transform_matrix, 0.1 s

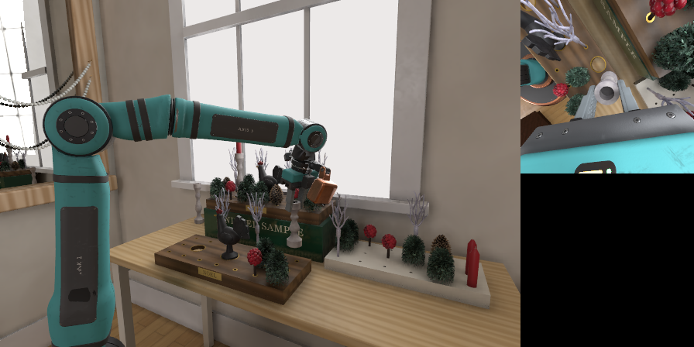R 575 -256 215, 6 24 -97, 97 -26 0, 37. Camera -162 -694 445, 78 60 -15, 61 -79 -2
matrix: 0.250 0.966 0.065 0.575 0.935 -0.258 0.244 -0.256 0.252 -0.001 -0.968 0.215; gripper: 0.037

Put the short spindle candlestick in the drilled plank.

matrix: 0.249 0.966 0.066 0.561 0.934 -0.258 0.248 -0.209 0.257 -0.001 -0.966 0.201; gripper: 0.027
